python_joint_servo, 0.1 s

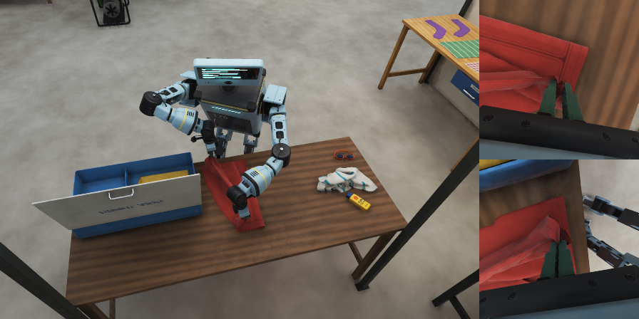R joints 139 17 -113 128 -82 62 -16, 321 -36 122, -3 4 -100, -85 -52 0, 2. L joints 112 24 -92 57 -99 99 -25, 619 263 81, -15 24 -96, 85 52 0, 12. Torso joints 398. Base. Camera 1459 440 1488, -64 -17 -75, -29 96 3
right.servo_j([2.429, 0.292, -1.977, 2.237, -1.425, 1.075, -0.284])
right.gripper.move(0.002)
left.servo_j([1.949, 0.415, -1.601, 1.003, -1.729, 1.723, -0.434])
left.gripper.move(0.012)
torso.move(0.398)
base.move(0.000, 0.000, 0.000)

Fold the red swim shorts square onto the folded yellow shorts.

right.servo_j([2.432, 0.293, -1.907, 2.211, -1.316, 1.097, -0.317])
right.gripper.move(0.001)
left.servo_j([1.972, 0.432, -1.609, 1.022, -1.731, 1.762, -0.446])
left.gripper.move(0.006)
